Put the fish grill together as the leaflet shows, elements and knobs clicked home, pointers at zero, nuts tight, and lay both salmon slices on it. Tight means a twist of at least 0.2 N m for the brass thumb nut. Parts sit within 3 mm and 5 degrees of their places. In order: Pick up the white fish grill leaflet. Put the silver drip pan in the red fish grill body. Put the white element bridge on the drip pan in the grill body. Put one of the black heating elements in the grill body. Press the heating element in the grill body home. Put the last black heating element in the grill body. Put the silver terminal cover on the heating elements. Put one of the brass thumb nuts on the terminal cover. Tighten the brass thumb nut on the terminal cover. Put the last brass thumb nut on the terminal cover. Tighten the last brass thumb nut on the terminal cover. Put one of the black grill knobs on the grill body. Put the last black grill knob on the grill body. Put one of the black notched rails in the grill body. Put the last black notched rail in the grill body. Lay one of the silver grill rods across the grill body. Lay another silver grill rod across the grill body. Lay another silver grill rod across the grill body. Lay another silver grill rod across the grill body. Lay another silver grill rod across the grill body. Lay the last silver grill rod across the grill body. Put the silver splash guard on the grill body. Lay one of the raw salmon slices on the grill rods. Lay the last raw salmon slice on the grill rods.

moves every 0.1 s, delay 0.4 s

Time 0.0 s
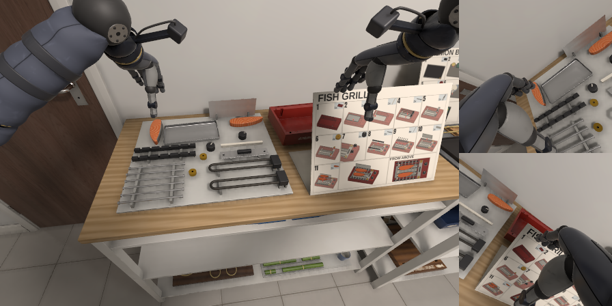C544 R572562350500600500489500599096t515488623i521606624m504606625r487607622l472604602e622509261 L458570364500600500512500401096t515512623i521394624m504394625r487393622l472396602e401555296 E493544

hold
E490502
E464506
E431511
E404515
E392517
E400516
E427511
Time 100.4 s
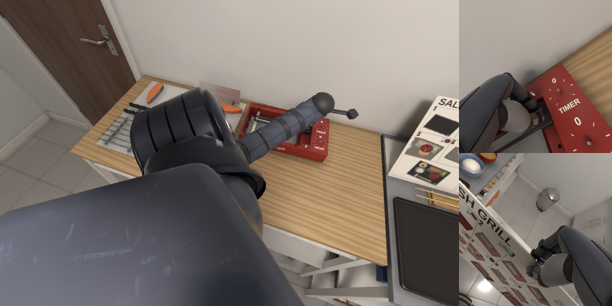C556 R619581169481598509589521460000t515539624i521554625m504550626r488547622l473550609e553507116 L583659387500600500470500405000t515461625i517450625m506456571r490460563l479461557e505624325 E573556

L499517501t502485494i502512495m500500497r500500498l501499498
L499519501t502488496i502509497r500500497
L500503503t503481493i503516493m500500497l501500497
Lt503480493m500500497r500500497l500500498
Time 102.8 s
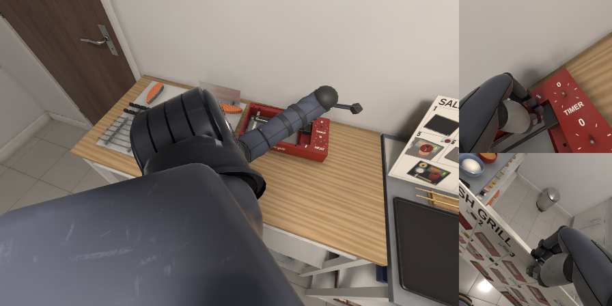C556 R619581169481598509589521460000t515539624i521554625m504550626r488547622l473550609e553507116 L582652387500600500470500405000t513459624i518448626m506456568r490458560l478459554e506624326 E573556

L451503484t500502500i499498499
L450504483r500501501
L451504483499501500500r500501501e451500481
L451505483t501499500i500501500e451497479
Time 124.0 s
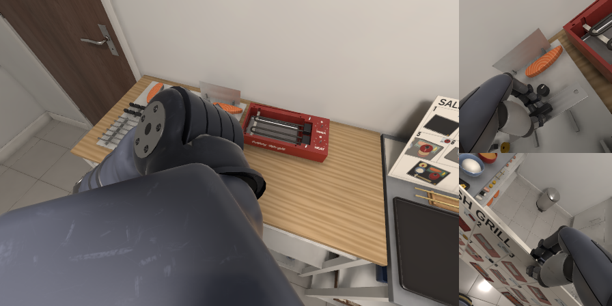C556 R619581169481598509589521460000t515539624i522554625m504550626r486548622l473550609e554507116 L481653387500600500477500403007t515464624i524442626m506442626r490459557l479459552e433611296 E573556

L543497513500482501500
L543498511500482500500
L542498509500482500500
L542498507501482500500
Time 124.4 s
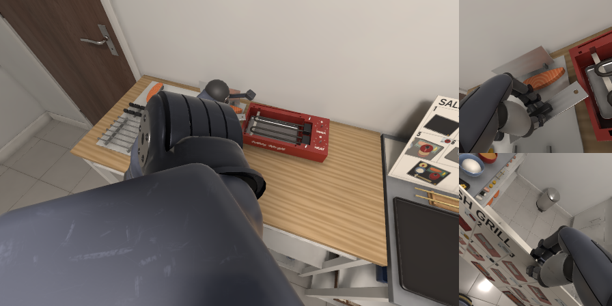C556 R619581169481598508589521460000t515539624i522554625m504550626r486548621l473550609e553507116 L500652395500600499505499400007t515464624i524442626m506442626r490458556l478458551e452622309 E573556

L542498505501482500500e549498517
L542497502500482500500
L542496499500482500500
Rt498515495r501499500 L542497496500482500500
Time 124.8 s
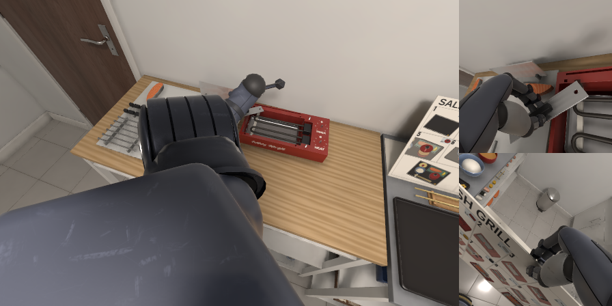C556 R619581169481598508589521460000t515539624i522554625m504550626r486548621l473550609e553507116 L519651401500600499532499405007t515464624i524442626m506442626r490457556l478458551e474626320 E573556

L542497493500482500500
L541496490500482500500
L541495486500482500500
Rt499515494i499493497r501498499 L541495482500482500500
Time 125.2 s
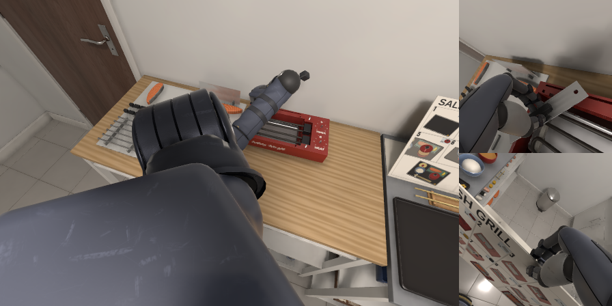C556 R619581169481598508589521460000t515539624i522554625m504550626r486548621l473550609e553507116 L538651402500600500558500418007t515464624i524442626m506442626r490457556l478458551e497625326 E573556

L541495476500483499500
L540495471500483499500e545481486
L537496468499483500500e545480480
L533500468499485500500e540480478
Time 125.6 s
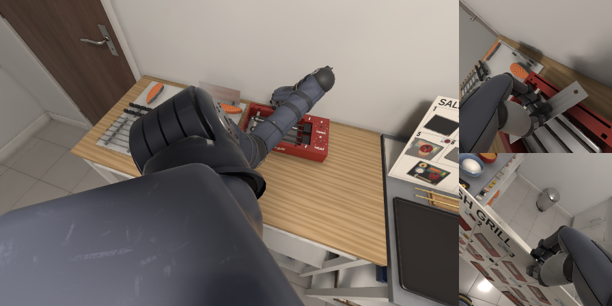C556 R619581169481598508589521460000t515539625i522554625m504550626r487548622l473550609e553507116 L556649398500600500578500438007t515464624i524442626m506442626r490457556l478458551e519619327 E573556

L522509477500490500500e524487484
L510515489
L502511497500499500500
L499504501
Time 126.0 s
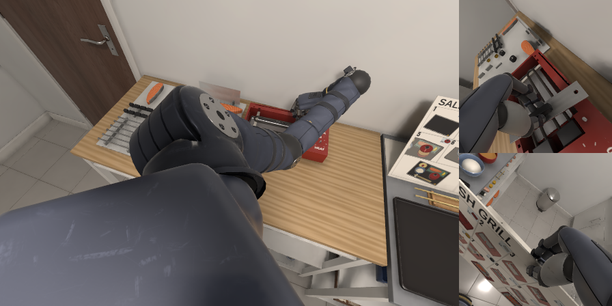C556 R619581169481598508589521460000t515539624i521554625m504550626r488547622l473550609e553507116 L576647384500600499593500463007t515464624i524442626m506442626r490457556l478458551e543608318 E573556

L499500501
hold
hold
hold
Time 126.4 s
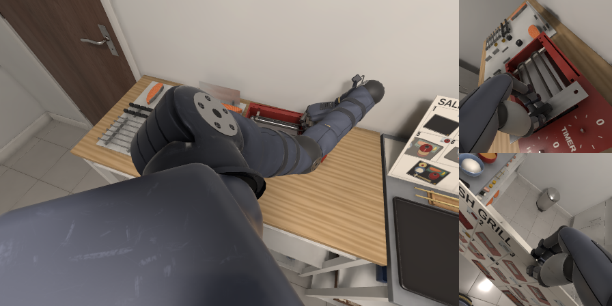C556 R619581169481598509589521460000t515539624i521554625m504550626r488547622l473550609e553507116 L580652379500600500595500469007t515464624i524442626m506442626r490457556l478458551e546607317 E573556

L499504500
L498508501499500501500
L499508501t501486495m500508496
L500506500500501501500
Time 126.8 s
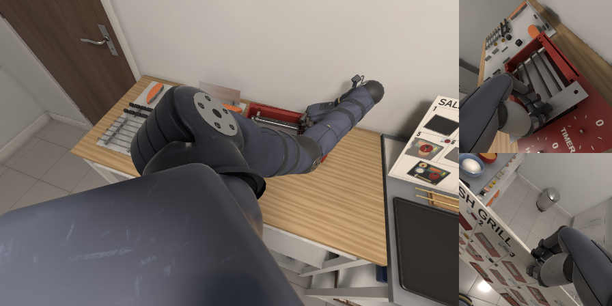C556 R619581169481598509589521460000t515539624i521554625m504550626r488547622l473550609e553507116 L580652379500600500595500469007t515464624i524442626m506442626r490457556l478458551e546607317 E573556

L500506500
L500506500
hold
L499500500
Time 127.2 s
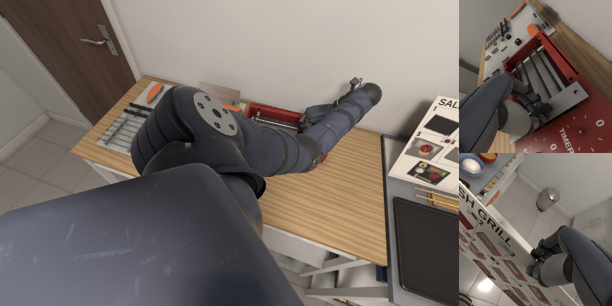C556 R619581169481598508589521460000t515539624i521554625m504550626r488547622l473550609e553507116 L580655379499600499595501469007t515465624i524442625m506442626r490457556l478458551e546606317 E573556

hold
hold
Lt501489497i499506498m500505497
L500499500t500496499i500502499m500502499
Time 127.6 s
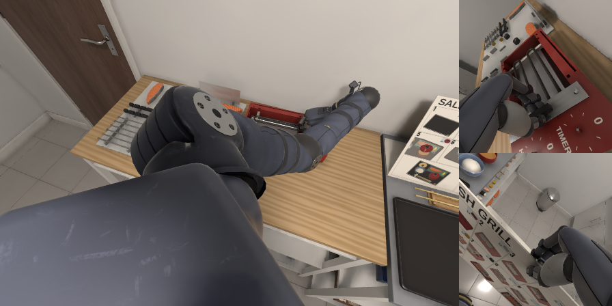C556 R619581169481598509589521460000t515539624i521554625m504550626r488547622l473550609e553507116 L580657379498600499595502469007t515465624i524443625m506443625r490457556l478458551e546606318 E573556

Lt500501500i500499500m500499500
Lt500502500i500498500m500498500
Lt500503500i500497500m500497500
Lt500504500i500496500m500496500
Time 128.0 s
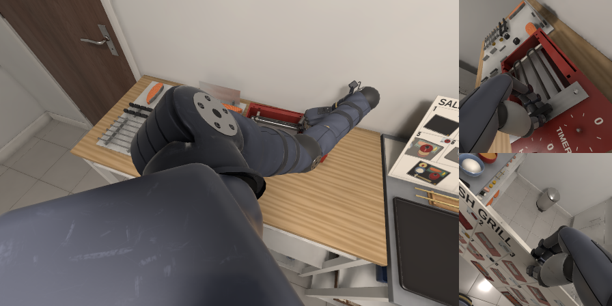C556 R619581169481598509589521460000t515539624i521554625m504550626r488547622l473550609e553507116 L580657379498600499595502469007t515465624i524443625m506443625r490457556l478458551e546607317 E573556

Lt500504500i500494500m500494500r500500503l500502504
Lr500501503l500501503
Lr500502507l501502506
Lr500501504
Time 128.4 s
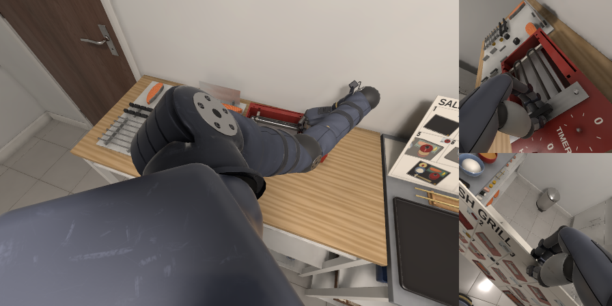C556 R619581169481598509589521460000t515539624i521554625m504550626r488547622l473550609e553507116 L580657379498600499595502469012t515468625i524440625m507440625r490457556l478458551e546606317 E573556

Lr500500504l500500503
Lr500500502l500500502
Lr500500502l500500502
Lr500500502
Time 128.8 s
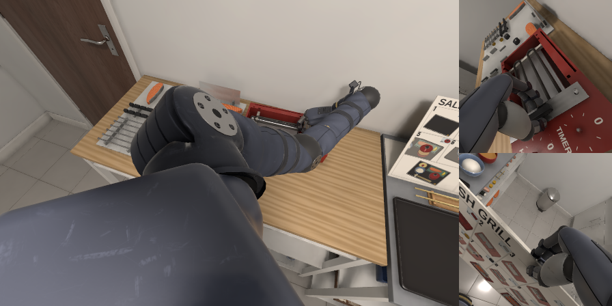C556 R619581169481598509589521460000t515539624i521554625m504550626r488547622l473550609e553507116 L580657379498600499595502469022t515471624i524435625m507435625r490459561l479460556e546606317 E573556

L499496500r500500502
L499491500t500504500i500496500m500496500r500501501
L498485501t500506500i500495500m500495500r500501501
L495481503500501500500
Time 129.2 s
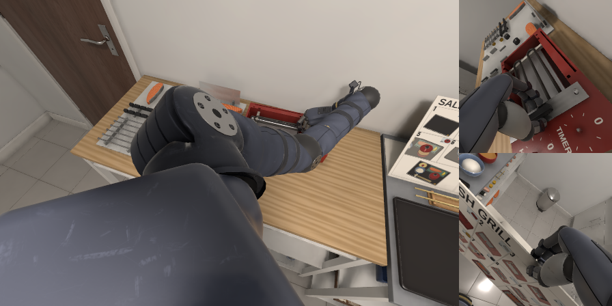C556 R619581169481598509589521460000t515539624i521554625m504550626r488547622l473550609e553507116 L580657379498600499595502469022t515471624i524435625m507434625r490459564l478461559e546606317 E573556

L484482511500504500500
L471486520500508500500
L461492526500511500500
L457498529500513500500e469520506
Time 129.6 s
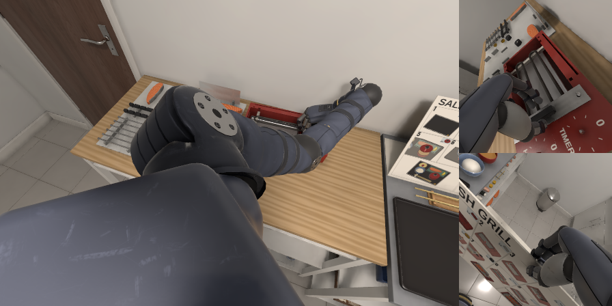C556 R619581169481598509589521460000t515539624i521554625m504550626r488547622l473550609e553507116 L580653379498600499595501469028t515475625i524431625m507431625r490460566l478461559e546607317 E573556

L454500529499513500500e472518502
L454499528500513500500e476516499
L453500525500514500500e472516499
L451500523500514500500
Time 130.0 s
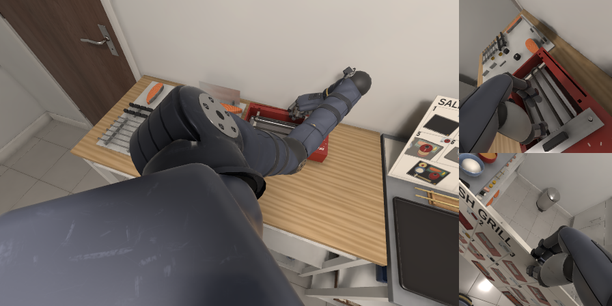C556 R619581169481598509589521460000t515539624i521554625m504550626r488547622l473550609e553507116 L569647387498600500591501458033t515477624i524430625m507430625r490460566l479461559e537613320 E573556

L450500521500514500500
L449500519500515500500
L448500516501515500500
L448500513501515500500
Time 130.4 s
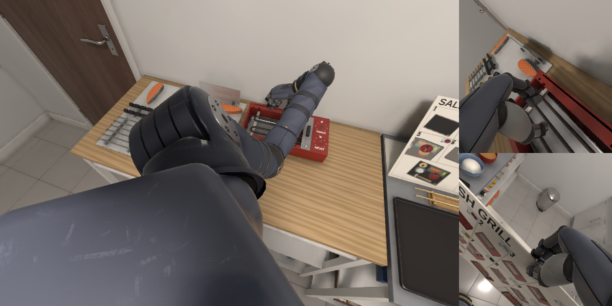C556 R619581169481598509589521460000t515539624i521554625m504550626r488547622l473550609e553507116 L548647399499600499580500440033t515477624i524430625m507430625r490460566l479461559e525620320 E573556

L448500510500515500500
L447499507500515500500
L446500504500515500500e454504493
L446500501500515499500e453502490
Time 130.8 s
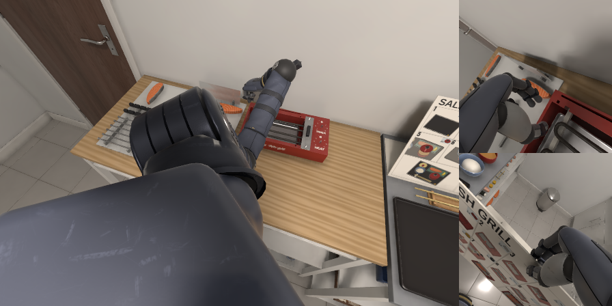C556 R619581169481598508589521460000t515539624i521554625m504550626r488547622l473550609e553507116 L526647408499600499565500424033t515477624i524430625m507430625r490460566l479461559e507626321 E573556

L446499497500515499500
L446499494500515500500
L447500491500515500500
L448501488500514500500
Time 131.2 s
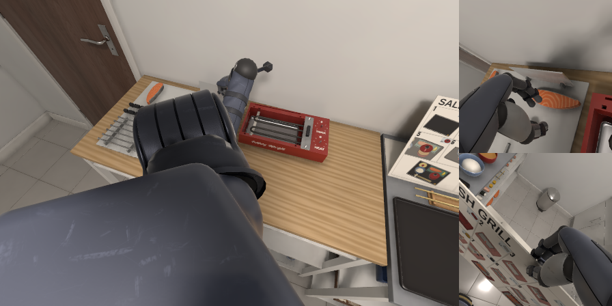C556 R619581169481598509589521460000t515539624i521554625m504550626r488547622l473550609e553507116 L502647411499600499545500411033t515477624i524430625m507430625r490460566l479461559e488629319 E573556

L448501485500514500500
L449500483500514500500
L450500481500514499500
L451500478500514499500
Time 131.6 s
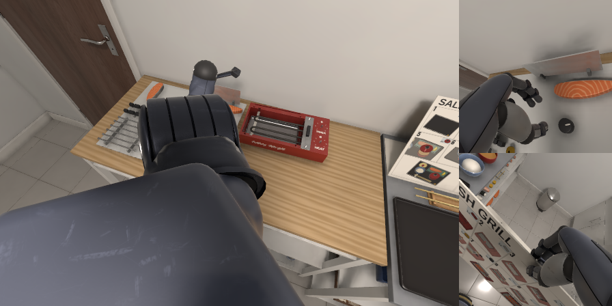C556 R619581169481598509589521460000t515539624i521554625m504550626r488547622l473550609e553507116 L479647409499600499523499403033t515477624i524430625m507430625r490460566l479461559e469628312 E573556

L452500476500514500500
L453500475500513500500
L454500474500512500500
L457500474500512499500
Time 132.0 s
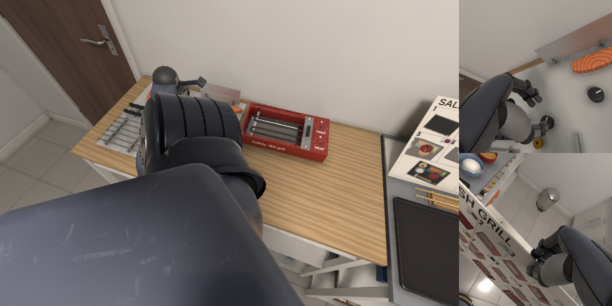C556 R619581169481598509589521460000t515539624i521554625m504550626r488547622l473550609e553507116 L454647400500600500498500400033t515477624i524430625m507430625r490460566l479461559e449623300 E573556

L466500480500510499500
L477500486500506500500
L489500494499503500500
L497501498499501500500
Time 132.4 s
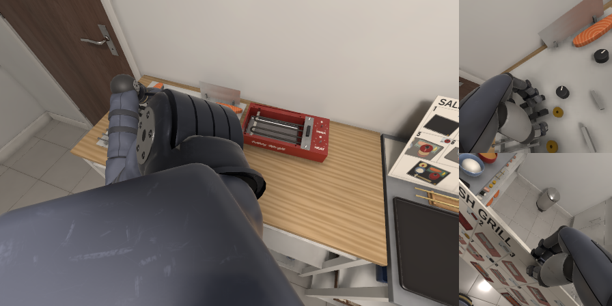C556 R619581169481598509589521460000t515539624i521554625m504550626r488547622l473550609e553507116 L435646390499600500481500402033t515477624i524430625m507430625r490460566l479461559e440618292 E573556

hold
hold
L500501500
R500504500e500505500 L500505500e502507501
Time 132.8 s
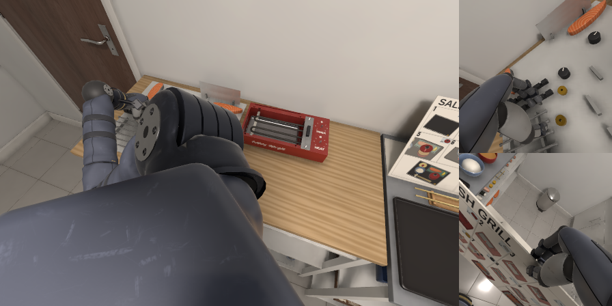C556 R619581169481598509589521460000t515539624i521554625m504550626r488547622l473550609e553507116 L425646384500600500470500404033t515477624i524430625m507430625r490460566l479461559e435614287 E573556

R500513500e500513500 L500513500e502515501
R500520500e500519500 L500520501e501520500
R500522500e500521500 L500523501e500521500
R499520500e500521500 L500522500e500521500
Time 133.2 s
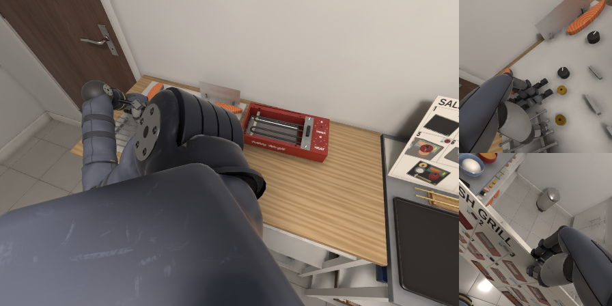C556 R619581169481598509589521460000t515539624i521554625m504550626r488547622l473550609e553507116 L424646384500600500470500404033t515477624i524430625m507430625r490460566l479461559e435614287 E573556

R499515500e499519500 L499516500e499519500
R500506500e499511500 L499508500e499510500
R500500500
hold
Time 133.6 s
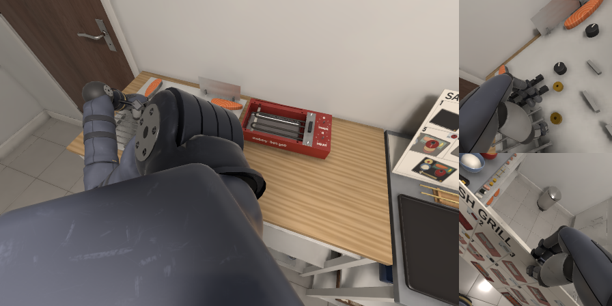C556 R619582169481598509589521460000t515539624i521554625m504550626r488547622l473550609e554507116 L424647384500600500470500404033t515477624i524430625m507430625r490460566l479461559e436615287 E573556

hold
hold
L501510500
L501519499
